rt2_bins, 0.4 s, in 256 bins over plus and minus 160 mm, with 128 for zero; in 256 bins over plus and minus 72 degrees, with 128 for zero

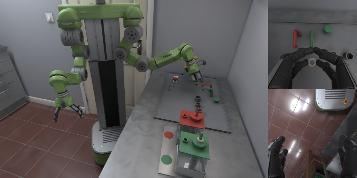R 373 -266 830, 0 0 -100, 0 100 0, 126, tips 18 -74 147, 18 74 147, -18 74 147, -18 -74 147. L 301 618 913, 25 44 -86, 87 -50 -1, 0, tips 19 8 143, 18 -4 142, -18 -16 146, -18 16 146. Base. Camera 1165 -37 1454, -84 18 -52, 21 98 -1

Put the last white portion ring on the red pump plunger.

0 128 128 128 128 128 128 0 128 128 128 128 128 128 128 128 128 128 128 128 199 87 152 128 128 143 239 128 139 132 128 113 135 128 113 135 128 142 135 128 128 128
